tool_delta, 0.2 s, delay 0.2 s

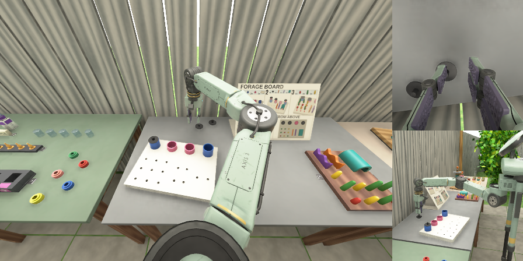R -12 472 610, -1 100 -1, -98 0 18, 34. Base. Head 0 42. Camera 554, 0 67 74, 100 0 0

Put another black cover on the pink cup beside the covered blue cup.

R470473526501499500500 E501500
